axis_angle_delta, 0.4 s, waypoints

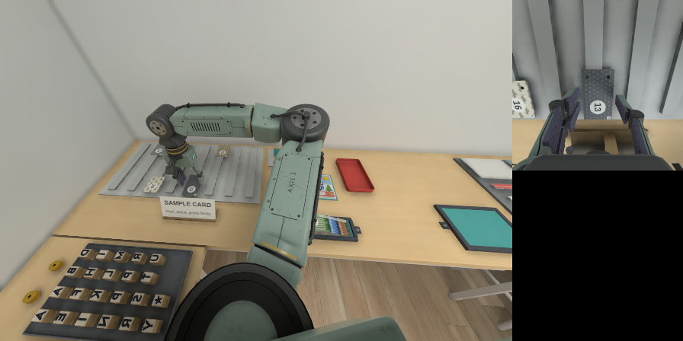R 685 146 845, 0 -1 -100, -25 -97 1, 60. Base. Head -11 47. Camera 234 -15 1334, 67 -13 -73, -19 -98 0

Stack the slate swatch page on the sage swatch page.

position: 0.0 -0.1 -1.7; rotation: 0.51 -0.59 0.63 0.2; gripper: 5.9
base: 0.0 0.0 0.0
head: -0.1 0.0
